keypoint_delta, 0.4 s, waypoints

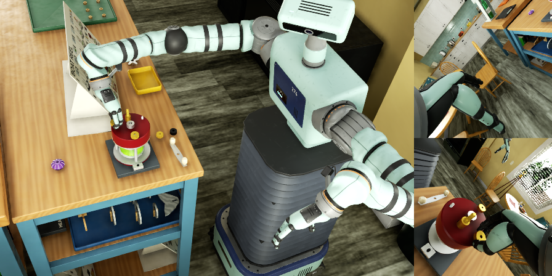R -206 1034 1022, 1 100 0, 50 -1 -86, 16, tips 13 25 104, 19 54 104, 5 55 104. L 277 940 585, 0 100 0, 92 0 39, 81, tips 13 10 103, 18 -89 104, 3 -90 105. Base. Camera 1188, 6 73 68, 100 -8 0

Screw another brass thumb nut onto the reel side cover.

R502499499511500491482501513t502524491i499490497m499488496 L500500500 B500500500
